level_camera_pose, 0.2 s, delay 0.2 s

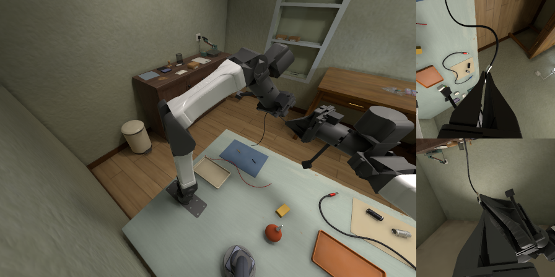R 272 315 384, -54 4 84, -84 0 -54, 0. L 240 313 443, 69 72 6, 59 -61 52, 6. Camera 648, 0 71 71, 100 0 0
R568579346446504584416500446000 L560578361569572506559439552006

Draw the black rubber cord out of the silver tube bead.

L560579361569572506559439552000
